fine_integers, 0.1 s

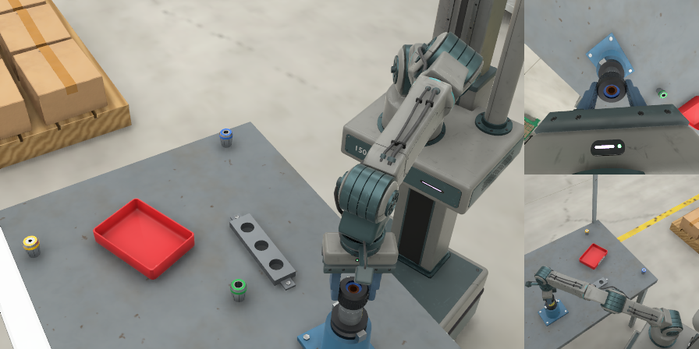R 670 243 190, 1 0 -100, 66 -75 1, 50. Base. Camera 1307 595 1096, -56 -48 -67, -65 76 0
67026,24257,19049,29345,11059,93,4957,0,0,0

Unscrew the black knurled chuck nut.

67022,24293,19120,25557,18184,44,3948,18,0,2
